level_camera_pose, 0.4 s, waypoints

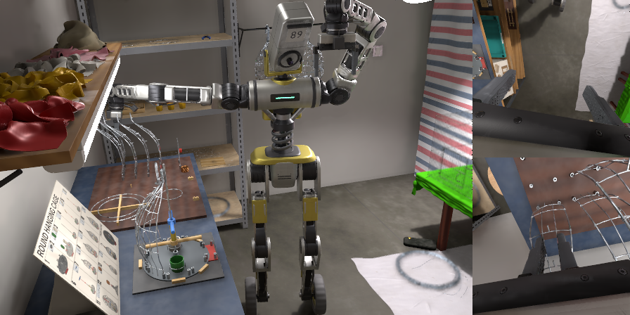R -603 595 1805, -15 99 -3, 21 0 -98, 21. L 308 260 1312, 0 100 0, 100 0 -1, 110. Base. Camera 791, -2 38 92, 100 6 0
R349649701485599497521500402021 L577565578500600500600500499110 B500500500

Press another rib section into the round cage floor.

R352641702485599496521500402000
